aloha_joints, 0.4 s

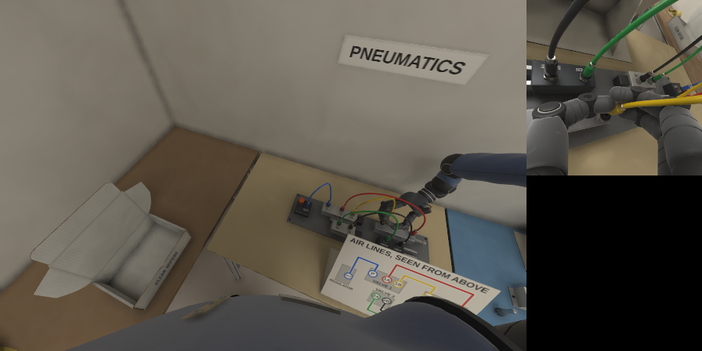R joints 83 66 -131 82 -54 55 39, 506 -520 97, -36 71 -60, 54 69 48, 0, tips 0 -10 157, 15 3 157, -15 16 164. Torso joints 915. Base. Camera 130 -9 923, 60 2 -80, 2 -100 -1
[1.447, 1.146, -2.281, 1.432, -0.939, 0.953, 0.675, 0.00, 0.000, -0.010, 0.157, 0.015, 0.003, 0.157, -0.015, 0.016, 0.164, 0.915, 0.000, 0.000, 0.000]

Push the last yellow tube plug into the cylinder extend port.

[1.388, 1.146, -2.204, 1.409, -0.989, 0.932, 0.643, 0.00, 0.000, -0.004, 0.154, 0.015, 0.003, 0.157, -0.015, 0.002, 0.156, 0.916, 0.000, 0.000, 0.000]
